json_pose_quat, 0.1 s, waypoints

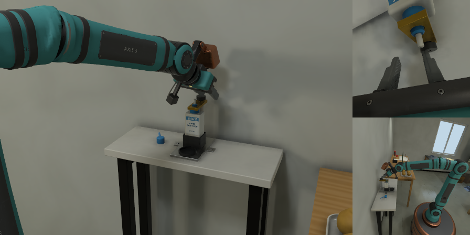R 685 -249 167, 72 -28 -63, 38 93 2, 40. Camera -397 -452 506, 90 25 -35, 27 -96 -1
{"arm": {"position": [0.685, -0.249, 0.167], "rotation": [0.421, 0.178, 0.886, -0.075], "gripper": 0.040}}

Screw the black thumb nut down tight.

{"arm": {"position": [0.697, -0.232, 0.161], "rotation": [0.413, 0.175, 0.890, -0.080]}}
